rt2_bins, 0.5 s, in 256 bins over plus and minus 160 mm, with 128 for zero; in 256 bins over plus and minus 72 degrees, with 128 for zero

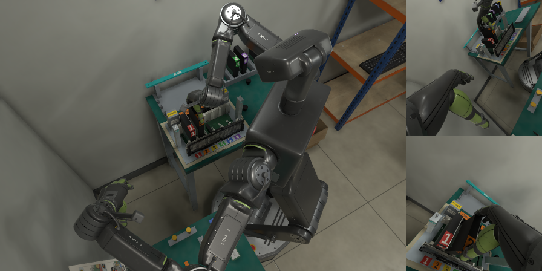R 376 -25 181, 1 2 -100, 84 -54 0, 96, tips 15 -8 124, 21 106 124, 4 105 125, -12 98 122, -28 98 105. L 346 447 270, -1 -1 -100, -49 87 -1, 96, tips 15 12 123, 21 -106 124, 4 -106 125, -13 -107 122, -28 -104 102. Base. Camera -20 566 1136, 28 -45 -85, -87 -49 -2

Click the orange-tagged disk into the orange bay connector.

0 128 129 92 127 129 128 33 128 128 128 128 128 128 128 128 128 128 128 128 128 128 128 128 128 128 128 128 128 0 128 128 128 128 128 128 128 128 128 128 128 128 128 128 128 128 128 128
